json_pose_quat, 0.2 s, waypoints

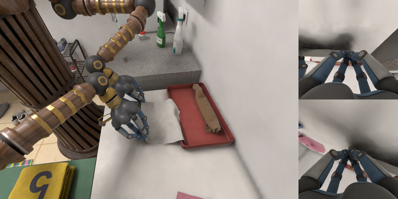R 683 -186 873, 60 -13 -79, 28 96 6, 5, tips 0 -10 180, 10 0 182, -2 15 180, -8 2 180. L 596 0 874, 56 20 -80, -79 42 -45, 0, tips 0 6 178, 9 -4 180, -6 -9 183, -14 2 181. Base. Camera 834 -444 1419, -26 62 -74, 94 33 -5
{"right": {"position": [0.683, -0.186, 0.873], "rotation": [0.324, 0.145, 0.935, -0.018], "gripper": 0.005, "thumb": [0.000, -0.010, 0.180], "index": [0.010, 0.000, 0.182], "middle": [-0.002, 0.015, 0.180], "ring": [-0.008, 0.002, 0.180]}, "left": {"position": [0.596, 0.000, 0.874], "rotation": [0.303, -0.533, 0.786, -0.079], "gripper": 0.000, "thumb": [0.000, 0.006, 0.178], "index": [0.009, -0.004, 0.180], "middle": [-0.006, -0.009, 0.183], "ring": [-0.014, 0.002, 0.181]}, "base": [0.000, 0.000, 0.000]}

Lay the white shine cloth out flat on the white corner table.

{"right": {"position": [0.671, -0.192, 0.866], "rotation": [0.323, 0.146, 0.935, -0.018], "gripper": 0.000, "thumb": [0.000, 0.013, 0.165], "index": [-0.025, 0.000, 0.157], "middle": [0.000, -0.018, 0.158], "ring": [0.023, 0.000, 0.156]}, "left": {"position": [0.583, -0.007, 0.866], "rotation": [0.302, -0.533, 0.787, -0.079], "thumb": [0.000, -0.013, 0.165], "index": [-0.024, 0.000, 0.155], "middle": [0.000, 0.029, 0.158], "ring": [0.021, 0.000, 0.157]}}
